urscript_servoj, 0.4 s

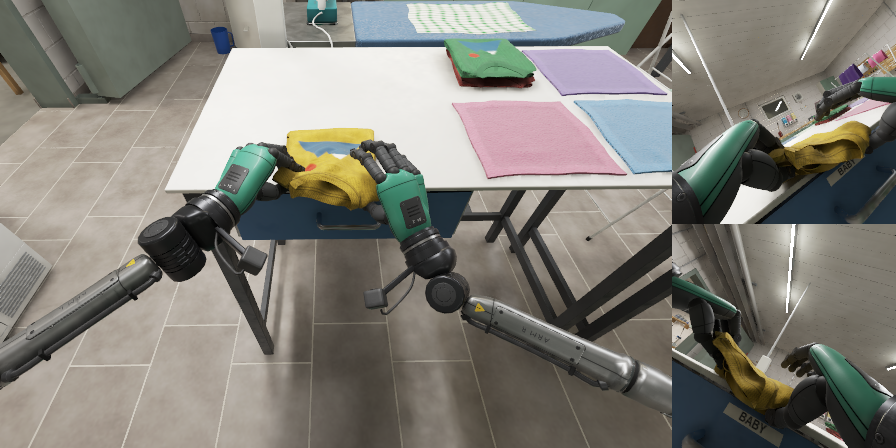R joints 30 44 -59 109 -93 -38 133, 540 -42 929, 84 45 -30, 28 11 95, 67, tips 15 8 125, 21 89 126, 4 91 125, -13 88 122, -28 90 109. L joints 24 47 -40 118 -25 -17 77, 546 68 932, 64 -47 -60, -57 23 -79, 4, tips 15 -34 125, 21 -54 127, 1 -52 126, -12 -47 122, -28 -49 109. Torso joints 236. Base. Head 0 42. Camera 141 0 1283, 65 0 -76, 0 -100 0
servoj([0.5306, 0.7701, -1.0318, 1.9014, -1.6154, -0.6620, 2.3271]) # right
rq_move(77) # right
set_thumb([0.015, 0.008, 0.125]) # right
set_index([0.021, 0.089, 0.126]) # right
set_middle([0.004, 0.091, 0.125]) # right
set_ring([-0.013, 0.088, 0.122]) # right
set_little([-0.028, 0.090, 0.109]) # right
servoj([0.4181, 0.8244, -0.6999, 2.0545, -0.4399, -0.2914, 1.3514]) # left
rq_move(246) # left
set_thumb([0.015, -0.034, 0.125]) # left
set_index([0.021, -0.054, 0.127]) # left
set_middle([0.001, -0.052, 0.126]) # left
set_ring([-0.012, -0.047, 0.122]) # left
set_little([-0.028, -0.049, 0.109]) # left
set_torso([0.236])
set_base([0.000, 0.000, 0.0000])
set_head([-0.0017, 0.7336])

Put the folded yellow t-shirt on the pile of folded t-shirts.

servoj([0.5383, 0.7998, -1.0058, 1.9532, -1.4926, -0.5950, 2.2469]) # right
rq_move(125) # right
set_thumb([0.016, 0.016, 0.125]) # right
set_index([0.021, 0.083, 0.126]) # right
set_middle([0.004, 0.084, 0.125]) # right
set_ring([-0.013, 0.084, 0.122]) # right
set_little([-0.028, 0.086, 0.109]) # right
servoj([0.4193, 0.8256, -0.7007, 2.0555, -0.4381, -0.2929, 1.3515]) # left
rq_move(255) # left
set_thumb([0.020, -0.077, 0.103]) # left
set_index([0.019, -0.027, 0.114]) # left
set_middle([0.005, -0.039, 0.119]) # left
